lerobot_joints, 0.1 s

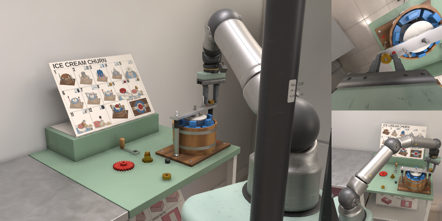R joints 10 56 -24 56 21 72 148, 673 -248 186, 0 0 -100, -1 100 0, 36. Torso joints 574. Base. Camera -409 505 512, 86 -43 -27, -45 -89 -1
{"j1.pos": 10.3, "j2.pos": 55.6, "j3.pos": -24.1, "j4.pos": 56.5, "j5.pos": 20.7, "j6.pos": 71.6, "j7.pos": 147.8, "grip.pos": 32, "t1.pos": 573.7, "forward.pos": 0.0, "left.pos": 0.0, "turn_left.pos": 0.0}

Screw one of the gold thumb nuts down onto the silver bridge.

{"j1.pos": 10.9, "j2.pos": 55.4, "j3.pos": -22.9, "j4.pos": 56.4, "j5.pos": 19.6, "j6.pos": 71.5, "j7.pos": 141.9, "grip.pos": 40, "t1.pos": 573.8, "forward.pos": -0.1, "left.pos": 0.0, "turn_left.pos": 0.0}
